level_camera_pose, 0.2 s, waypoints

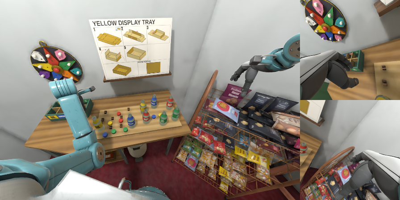R 382 257 354, 0 100 0, 26 0 96, 96, tips 15 -12 123, 21 106 124, 4 106 125. L -385 423 383, 0 100 2, 74 1 -67, 35, tips 15 -22 124, 21 -72 126, 4 -72 125. Base. Camera 595, 0 70 72, 100 0 0
R596564339500600500526500596096t500500500i500500500m500500500 L404606346500600502574501433035t500500500i500500500m500500500 B500500500

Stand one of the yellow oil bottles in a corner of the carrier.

R595564339 L406606344500600502562501421035
